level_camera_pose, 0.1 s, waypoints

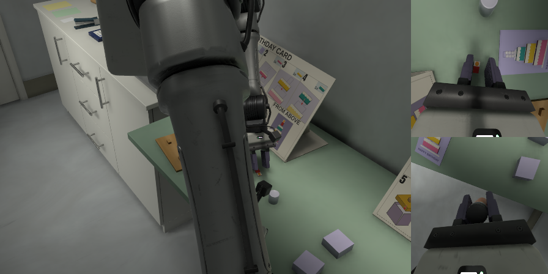R 91 688 526, 24 82 53, 91 0 -42, 28. L 167 781 862, 13 86 -50, -97 0 -26, 26. Base. Camera 825, 0 62 79, 100 0 0
R523672381524582553591500458028 L542695466513586450403500474026 B500500500

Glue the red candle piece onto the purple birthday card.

R523672381524581553591500458000 L542701466513586450404500474026
